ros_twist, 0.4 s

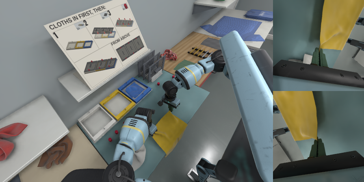R 470 -132 56, -18 0 -98, 98 0 -18, 2. L 469 107 57, -18 1 -98, -98 -1 18, 2. Base. Camera 279 320 821, 50 -42 -76, -72 -69 -9

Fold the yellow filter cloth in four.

right_twist: {linear: {x: 0.100, y: 0.001, z: -0.028}, angular: {x: -0.01, y: 0.06, z: 0.00}}
right_gripper: {position: 0.000}
left_twist: {linear: {x: 0.100, y: 0.000, z: -0.026}, angular: {x: -0.01, y: 0.06, z: 0.00}}
left_gripper: {position: 0.000}
cmd_vel: {linear: {x: 0.000, y: 0.000}, angular: {z: 0.000}}
